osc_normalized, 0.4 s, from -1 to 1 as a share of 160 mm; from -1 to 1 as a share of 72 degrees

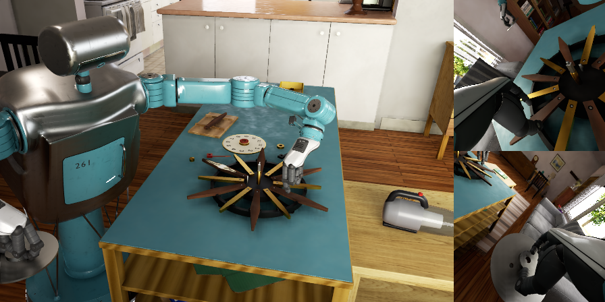R 519 -342 163, 1 0 -100, 91 42 0, 20, tips 17 22 107, 18 69 108, 6 45 62. L 666 333 64, 4 0 -100, -7 100 0, 23, tips 15 -20 124, 15 -73 125, 6 -44 74. Base. Camera 1141 -480 655, -59 66 -47, 74 67 1

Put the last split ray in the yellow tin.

[0.000, 0.000, 0.000, 0.000, 0.000, 0.000, 0.89, 0.000, 0.000, 0.000, 0.000, 0.000, 0.000, 0.000, 0.000, 0.000, -0.111, -0.009, 0.097, 0.000, 0.000, 0.000, 0.61, -0.001, -0.010, 0.000, 0.000, 0.012, 0.000, 0.000, 0.001, 0.005, 0.000, 0.000, 0.000]
